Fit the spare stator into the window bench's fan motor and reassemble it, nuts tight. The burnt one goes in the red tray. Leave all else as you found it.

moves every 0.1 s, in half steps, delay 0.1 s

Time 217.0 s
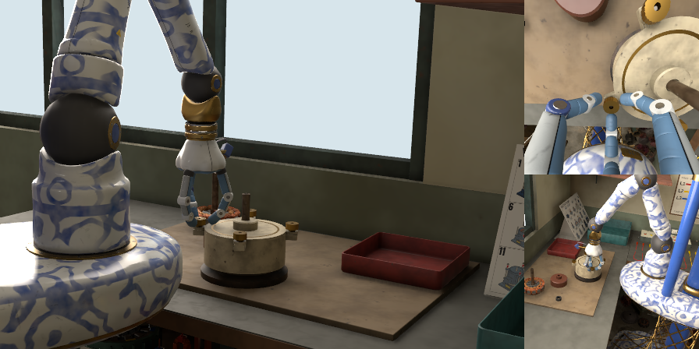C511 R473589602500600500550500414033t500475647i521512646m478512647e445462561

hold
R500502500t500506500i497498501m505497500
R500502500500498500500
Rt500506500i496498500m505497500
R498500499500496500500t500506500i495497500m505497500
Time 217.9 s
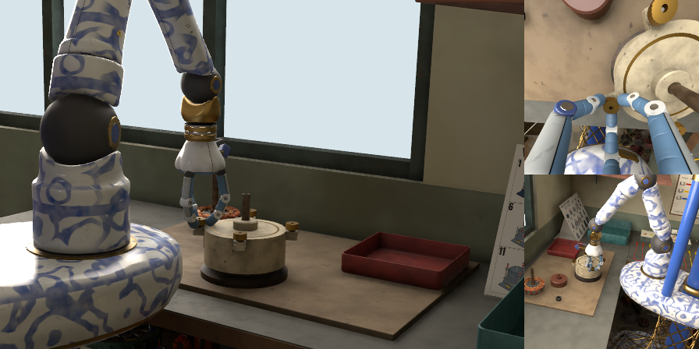C511 R473589602500600500558500418021t500480648i515508647m484509647e446462561

R500500500500446500500t500514494i489494493m514493493
R500500500500428500500t500512495i490493494
R501500498500406500500t500513494i488492493m514491492
R501500498500386500500i487491492m516490491
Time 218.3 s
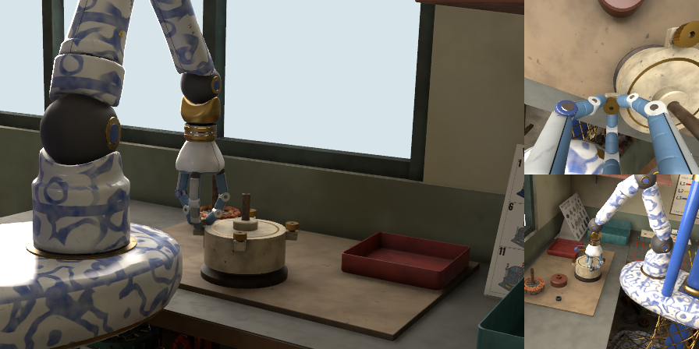C511 R473589602500600500587500452019t500483647i515509646m485509647e448462560

R501500498499380502500t500515493i485490491m517489490
R501498498499378502500
R501500498500380500500
R501500498500386500500m516489491
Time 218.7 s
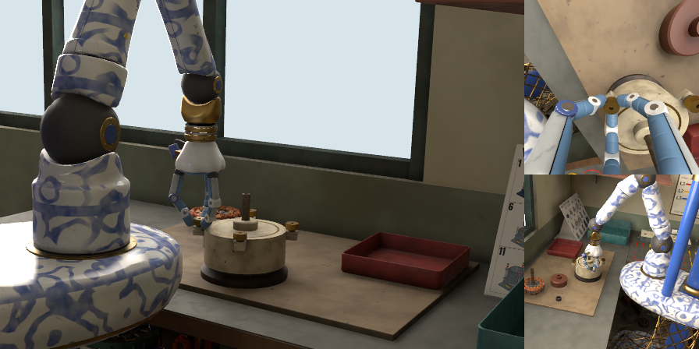C511 R473589602500600500593500536018t500483647i515508646m486509647e453462558

R502498501500428500500
R502498501500472500500
hold
hold
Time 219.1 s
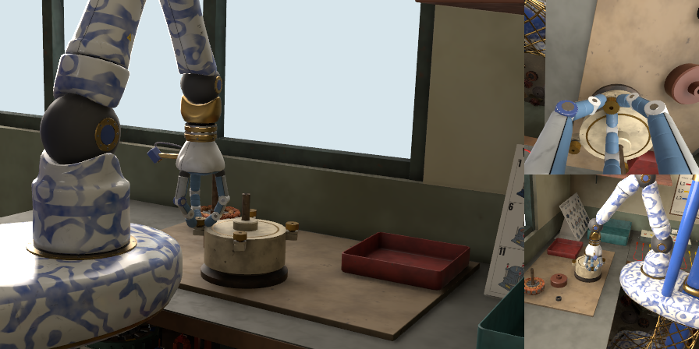C511 R473589602500600500569500573018t500483647i515508646m486509647e454462557

Rt500511495i488493494m512491493
Rt500504498i496498498m504497498
R501500498t500499500i501500500m499500500
R500500500t500499500i501501500m499501500
R492498502t500499500i501501500m498501500
R484496507t500498500i501501500m498501500
R481498517t500495500i505503500m496502500
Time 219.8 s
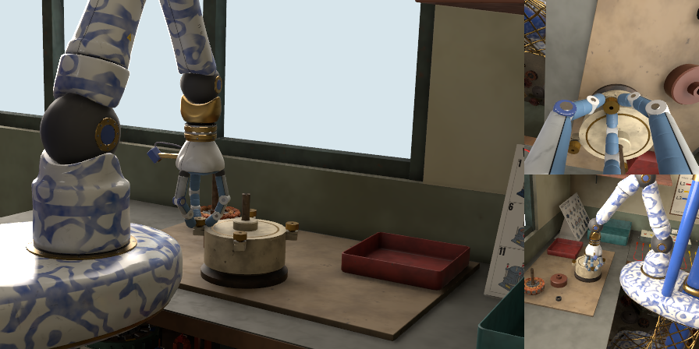C511 R472589602500600500569500572024t500480647i517509647m482511648e453462557

R481500531t500494500i505503500m496502499
R473500533t500495499i504503500m499501497
R461500524t500498499m502499497
R457498499m502498498
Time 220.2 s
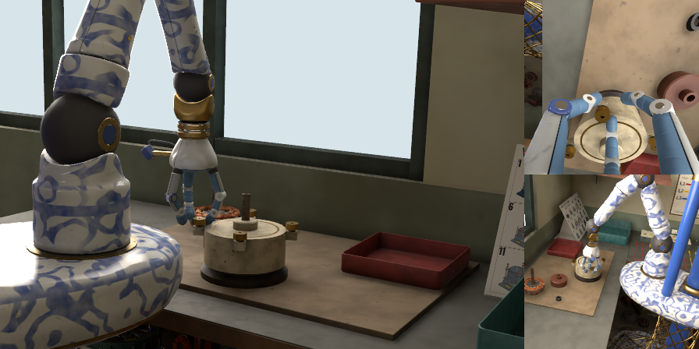C511 R468589608500600500569500572037t500474647i522512647m475515647e452463560

R461498476
R486500460m500497500
R514502455m499496500
R535502467m496497502
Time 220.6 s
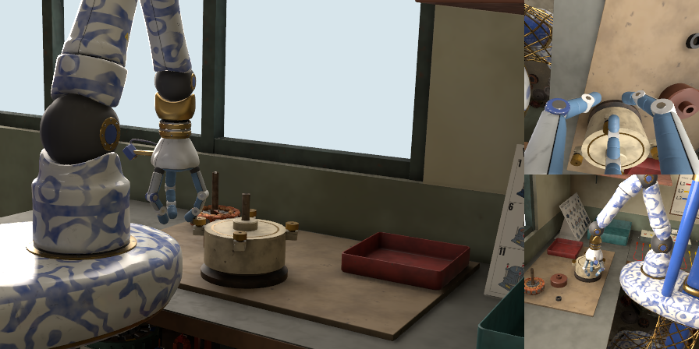C511 R462589603501600500569499573033t500474646i522513647m483513644e449461556

R543502485m491500503
R540502506m490504505
R531502522m490507505
R516500534m492507504
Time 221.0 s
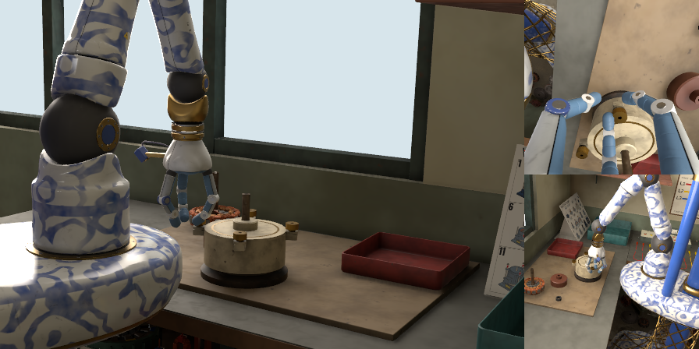C511 R469589601500600500569500572035t500474646i522513647m476506646e452461557

R498500537m498506502
R478500531m502504500
R464500524m505503499
R456500501m509501498
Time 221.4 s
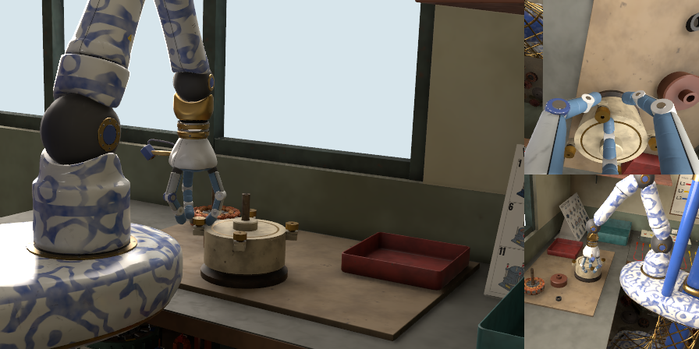C511 R468589608500600500569500572042t500474646i522513647m468516649e452463560

R459500475m509498498
R485500457m506497498
R514500453m503496499
R535502467
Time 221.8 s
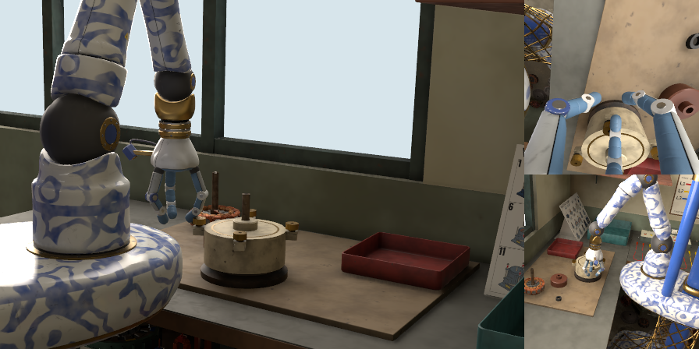C511 R462589603501600500569499573033t500474646i522513647m486516644e449461556

R543502485m492501503
R543502505m486503505
R536502522m483508507
R520504534m482513508
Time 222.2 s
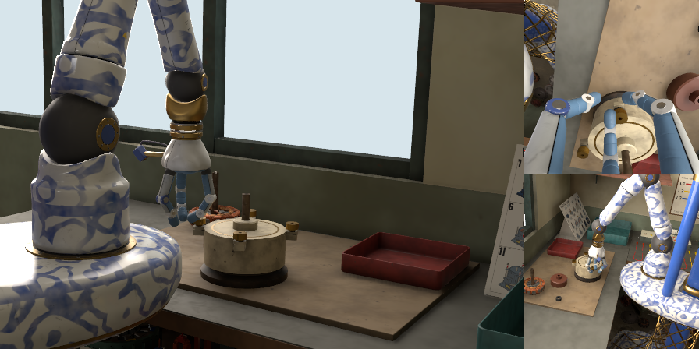C511 R468588601500600500569500572029t500474646i522513647m485499641e452461556

R501504539m487520507
R479502539m497517503
R463500525m501507500
R460500498m506500499
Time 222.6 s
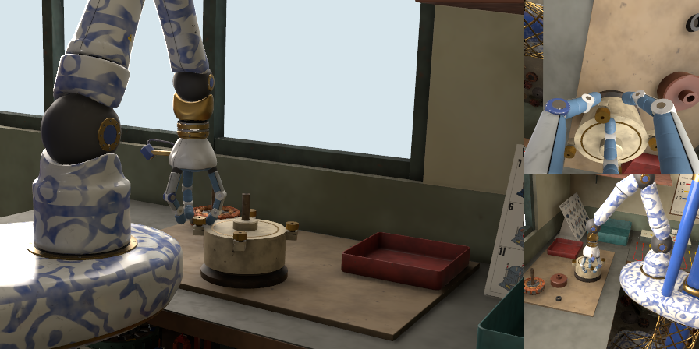C511 R467589608500600499569500572043t500474646i522513647m469518649e452463560

R463500475m508495498
R487498458m508493498
R513500452m505491498
R534502464m498493500
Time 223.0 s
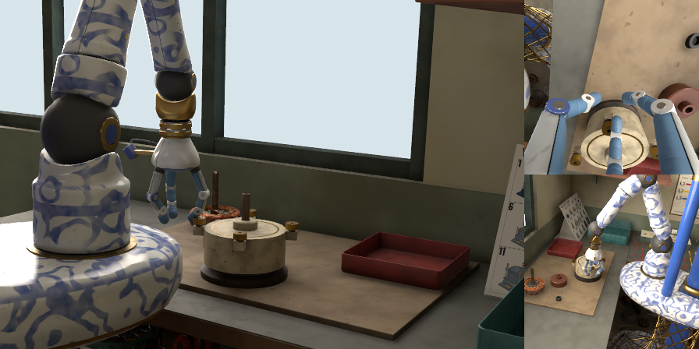C511 R462588604501600500569499573034t500474646i522513647m485517645e449461556

R543502485m492498503
R540502506m487501505
R535502519m486506506
R532502516m486508505
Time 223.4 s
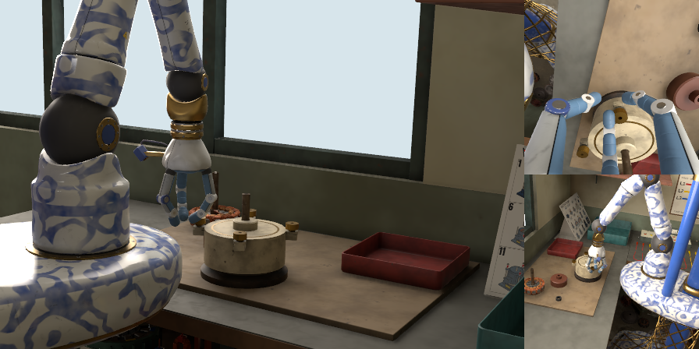C511 R469588601500600500569500572031t500474646i522513647m481502644e452461556

R528502507m492511503
R517500498m500508501
Rm505504499
Rm506501499
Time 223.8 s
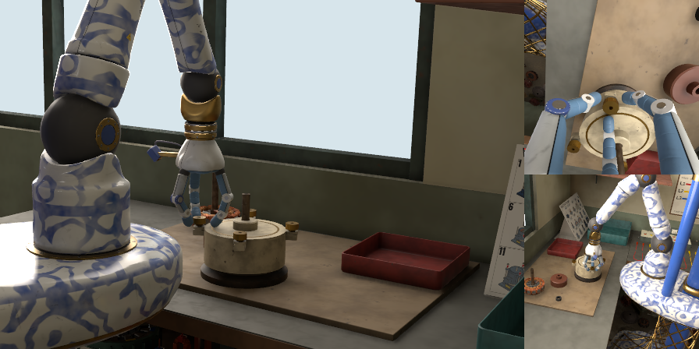C511 R473589602500600500569500572039t500474646i522513647m472514648e454462557

hold
R500500500
R492500502
R484500507
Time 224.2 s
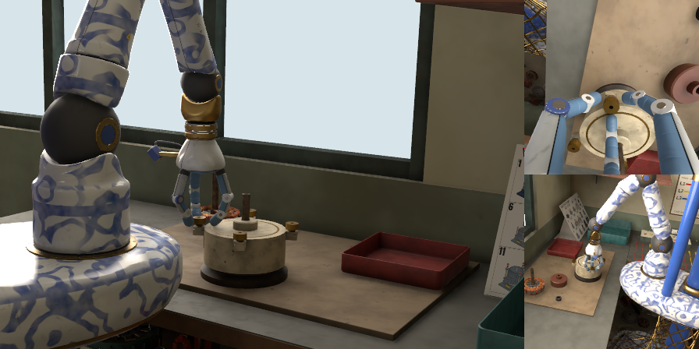C511 R473589602500600500569500572036t500474646i522513647m477513647e453462557

R483500518
R482500529
R474500531m502499499
R461500524
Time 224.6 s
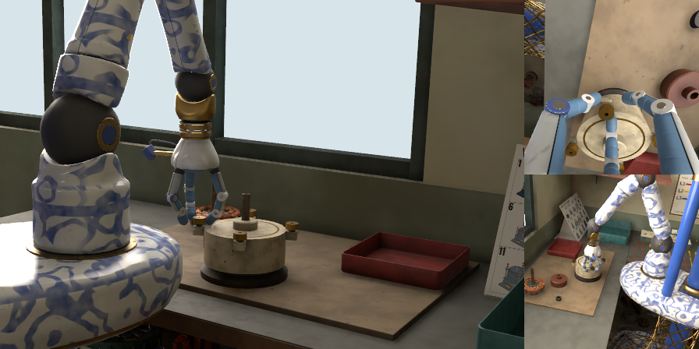C511 R470589607500600500569500572038t500474646i522513647m475515648e452463560

R457500499m504497498
R462500474m502497499
R485500457
R513500455
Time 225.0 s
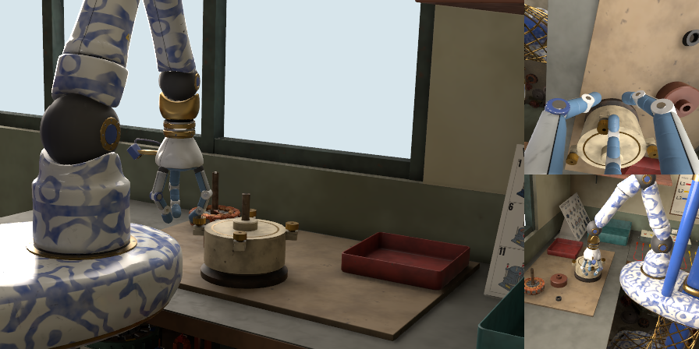C511 R461589606501600500569500573034t500474646i522513647m482515645e449461557

R536500467
R542502487m491501503
R540502506m490505504
R531502522m490507505
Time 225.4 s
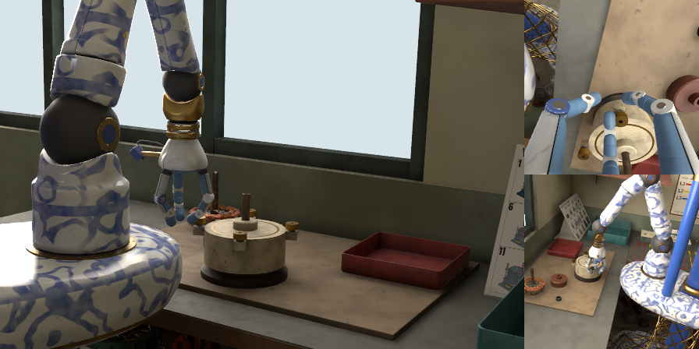C511 R467588600500600500569500572032t500474646i522513647m481505644e451461556

R516500534m492508504
R498500537m497507502
R477500533m502504500
R464500524m505503499
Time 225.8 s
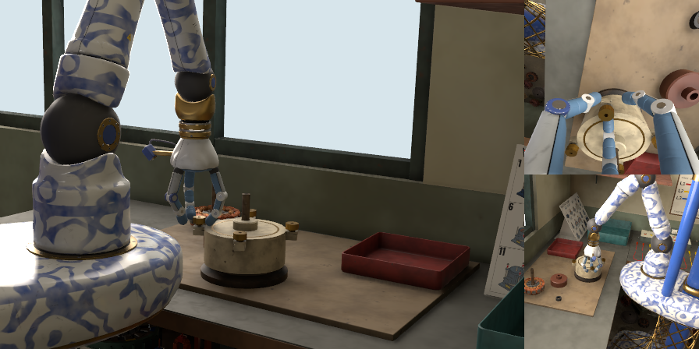C511 R469589607500600500569500572041t500474646i522513647m469514649e452463560

R457500499m508501498
R462498474m508499498
R487498458m505497498
R514500453m503497499
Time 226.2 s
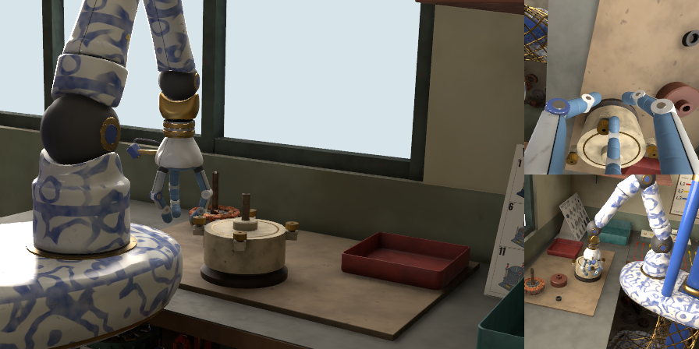C511 R461588606501600500569500573037t500474646i522513647m481520646e449461557

R534502464m497497501
R542502482m490500504
R541504504m485504506
R536504522m481507507
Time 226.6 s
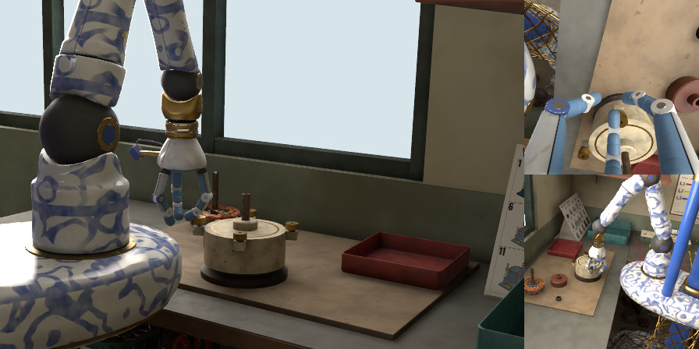C511 R467588600500600500569500572026t500474646i522513647m490504641e451461555

R522504535m480513508
R505504541m484521508
R480506539m493520505
R463502525m501510501
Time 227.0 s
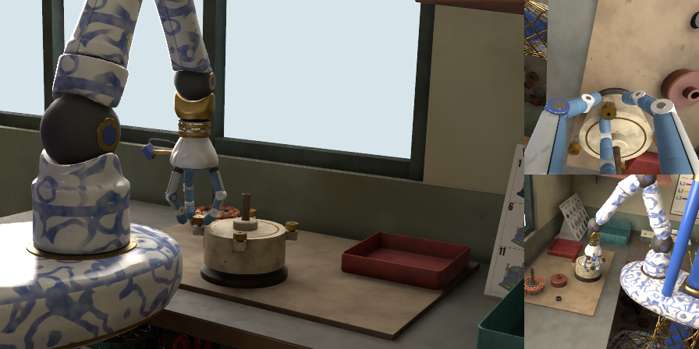C511 R469588607500600500569500572042t500474646i522513647m467514649e452463560

R457498499m507499499
R462498477m510494498
R486498458m510492497
R514500453m506492498
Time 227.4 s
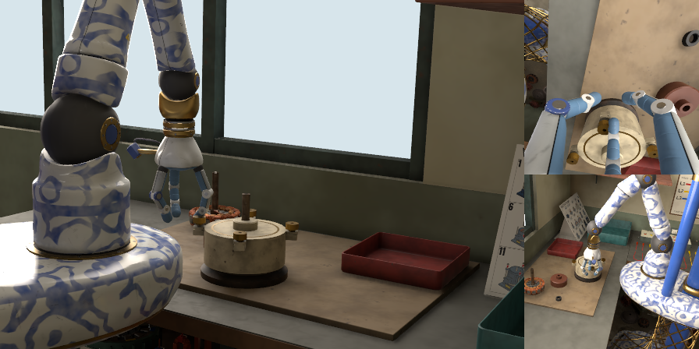C511 R462588606500600500569500572038t500474646i522513647m478520647e449461557

R535502467m500495499
R542502487m494498502
R540502506m489501503
R536502518m488507505
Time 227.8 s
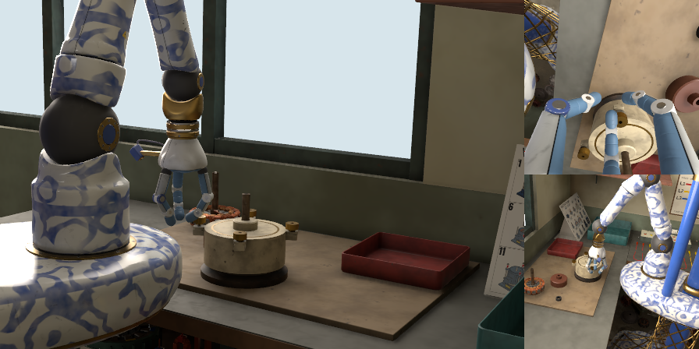C511 R467588600500600500569500572028t500474646i522513647m486503642e451461555

R532502516m487509505
R527502506m493511504
R516500500m499508501
Rm504503500
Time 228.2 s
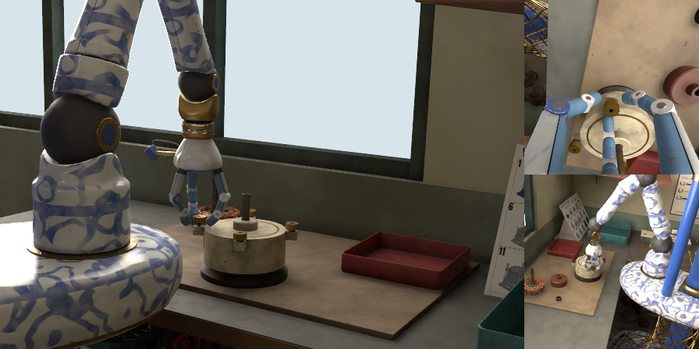C511 R473588602500600500569500572039t500474646i522513647m472511647e453462557

Rm505501499
Rm504499499
R498500499
R491500500
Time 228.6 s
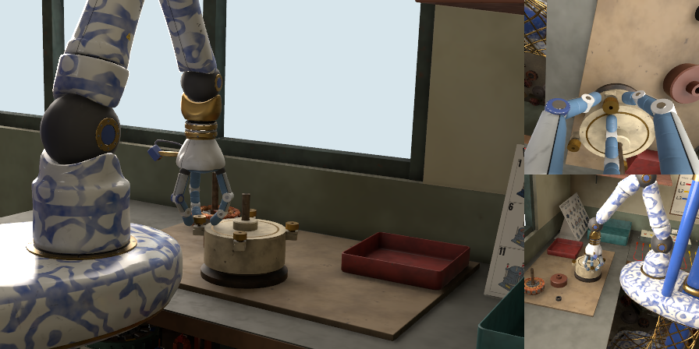C511 R473588602500600500569500572036t500474646i522513647m477513647e453462557

R484498505
R483498518
R485500531
R474500534
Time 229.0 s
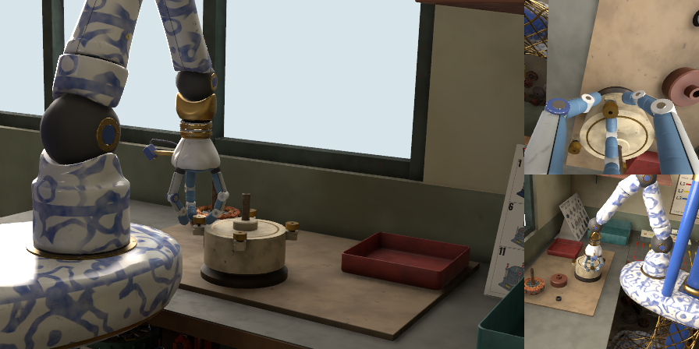C511 R470588605500600500569500572038t500474646i522513647m474514647e452462558

R461500524m504498499
R455500498m504497499
R462500474
R487500458
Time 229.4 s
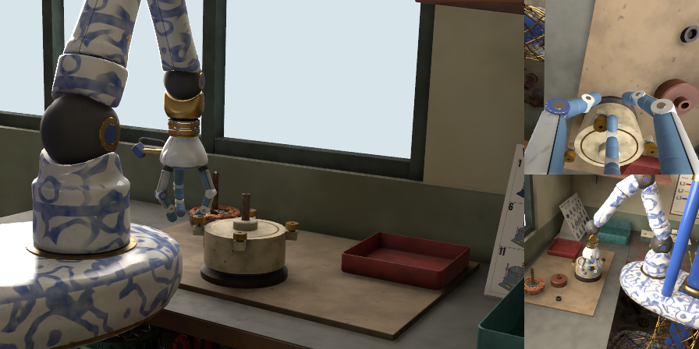C511 R463588608500600500569500572036t500474646i522513647m480516646e449462558

R513500455
R535502467m494498501
R543502485m490500503
R540502506m489505504
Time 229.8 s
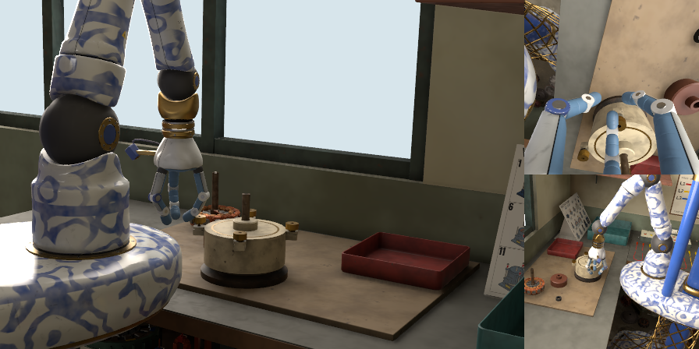C511 R465588600500600500569500572029t500474646i522513647m485506643e450460555

R531502522m489507504
R516500534m492507503
R498500537m497506502
R478500531m502504500
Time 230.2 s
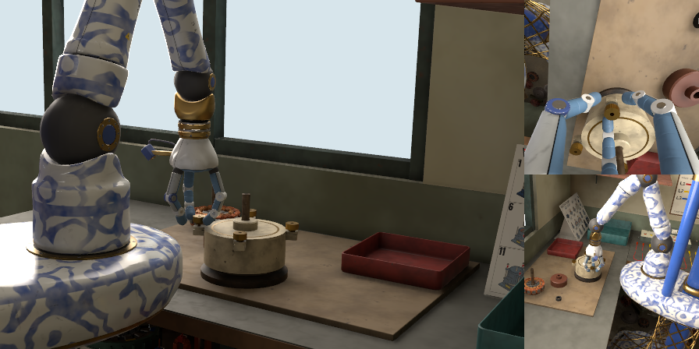C511 R470588605500600500569500572040t500474646i522513647m470512648e452462558

R464500524m505503499
R457500499m507501499
R462500474m506499499
R487500458m504497499
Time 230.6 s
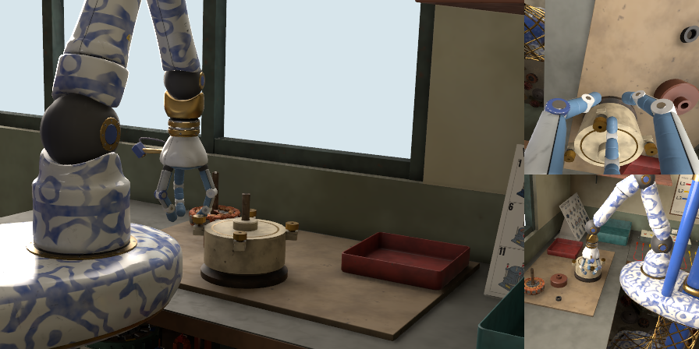C511 R463588608500600500569500572038t500474646i522513647m477519647e449462558

R514500453m501496500
R535502467m496498501
R544502486m490501503
R541504509m488504504
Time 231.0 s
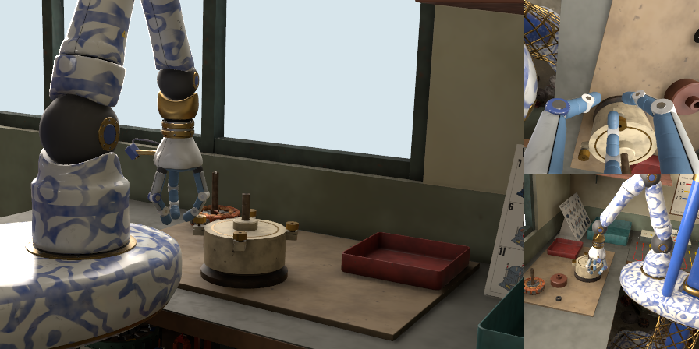C511 R465588600500600500569500572029t500474646i522513647m485507643e450460555

R534504521m490508504
R528500515m494507502
R524500502m499505501
R515498497m503501499
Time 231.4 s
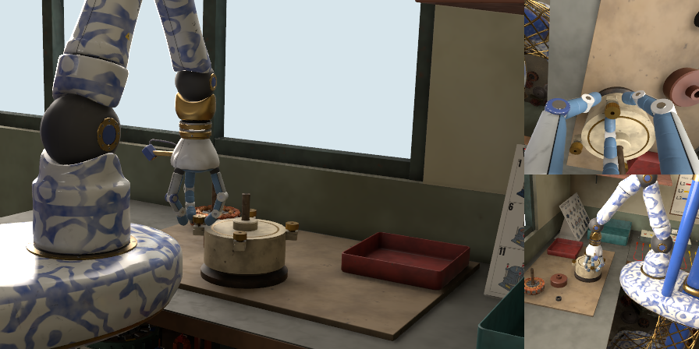C511 R472588603500600500569500572039t500474646i522513647m473514648e453462557

Rm505499499
R500500500
hold
Rt500502500i498498500m503498500
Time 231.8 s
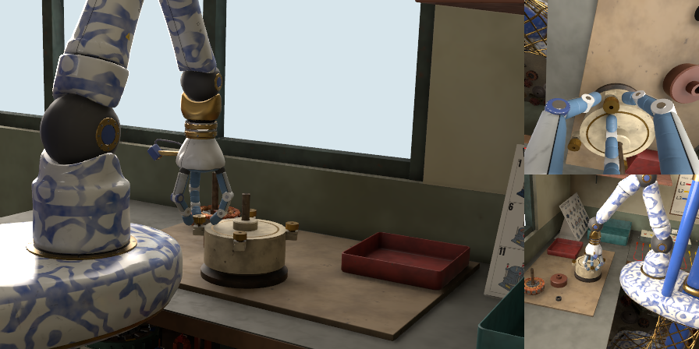C511 R473588602500600500569500572036t500474646i522513647m477513647e453462557

R500502500t500505500i496497500m505497500
R500502500500498500500i496497500m505497500
R500502500500496500500t500505500i495498500m505497500
R500500500500496500500t500504500i495498500m505497500
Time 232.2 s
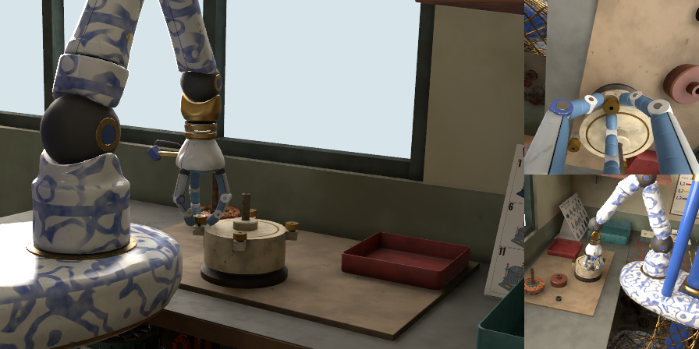C511 R473589602500600500568500573025t500479646i518510647m482510647e453462557

R500500500500492500500t500504500i495498500m505497500
R500500500500480500500t500499500i498499500m503498500
R500498500500442500500t500504498i494496497m507496496
R500498500500402500500t500510495i488493493m513493492
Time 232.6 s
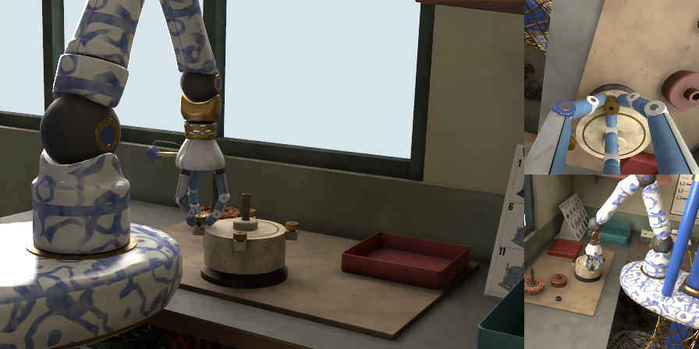C511 R473588602500600500552500585021t500480647i516509647m484508647e454462556

R500494500500382500500t500514494i483491490m517491490
R501490498500386500500i484491491
R503492499500426500500
hold
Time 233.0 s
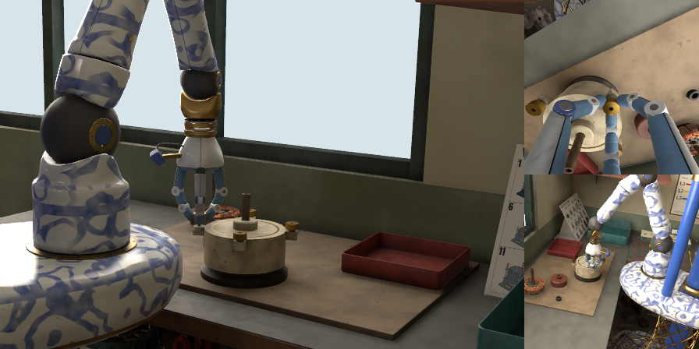C511 R473587602500600500481500598019t500482646i515508646m485508646e457462554

R499500502500496500500
hold
R500498500
R497488501500504500500
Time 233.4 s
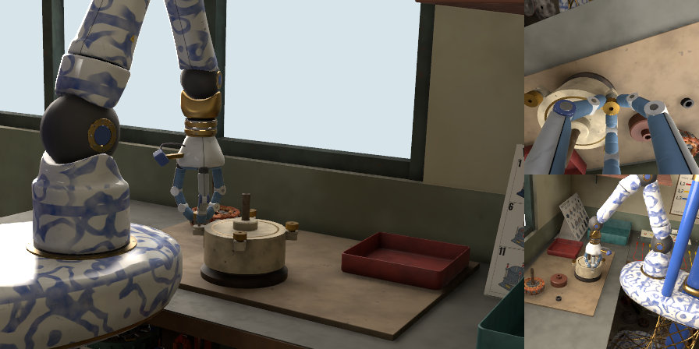C511 R473587602500600500479500598019t500482646i515508646m485508646e457462554

R492480502500510500500
R477486505500536500500
R459500512500562500500
R437516518499582502500
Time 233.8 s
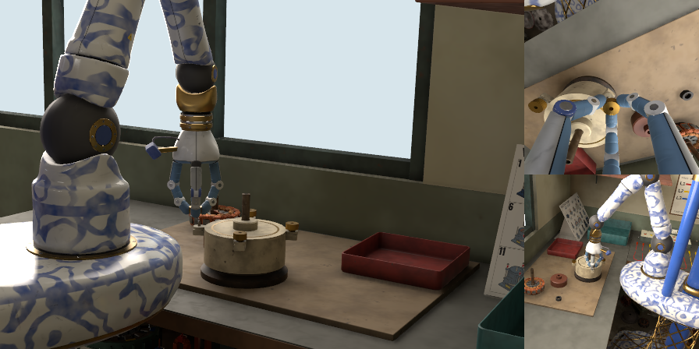C511 R469585604500600500504500600019t500482646i515508646m485508646e453461553

R424530522499590502500
R417546523500594500500
R416556524502594501500
R421566523502594501500
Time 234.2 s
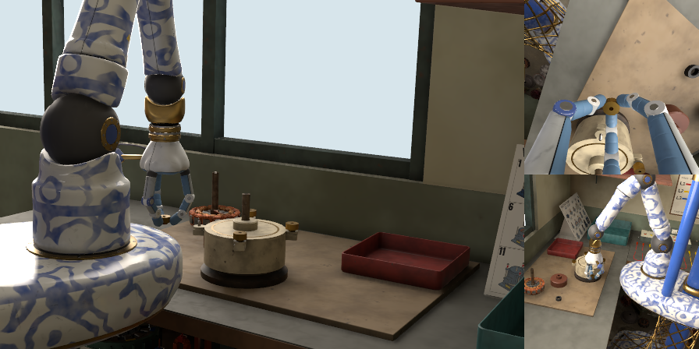C511 R452594609500600500565500576019t500482646i515508646m485508646e447464564

R435572519500590500500
R457570513500570500500
R477564505502546501500
R490548501502522501500
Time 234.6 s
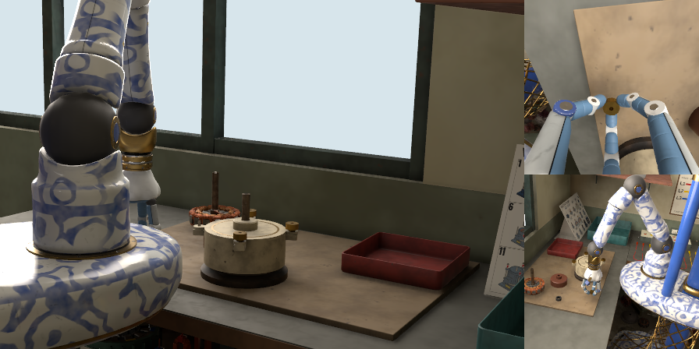C511 R442608612500600499594500534019t500482646i515508646m485508646e440472578

R497532501
R500516500
R501508498
R501508498500500500500
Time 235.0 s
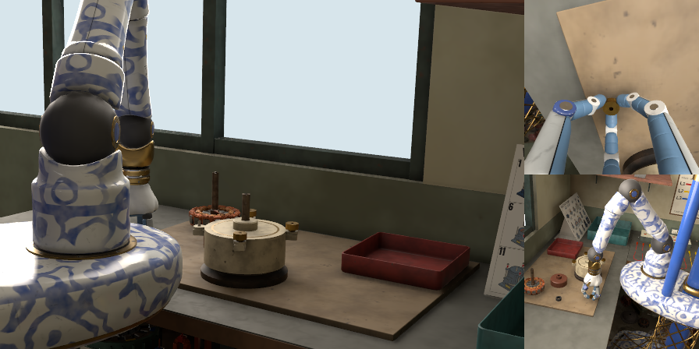C511 R442612612500600500595500531018t500482646i515508646m485508646e439474581

hold
Rt500509496i488494494m512493494
R501504498500500500500t500503499i496498498m504498498
R500500500t500499500i501500500m499500500
R500500500500502500500t500498500i501501500m499500500
Rt500498500i501501500m498501500
R501496498500502500500t500498500i502501500m498501500
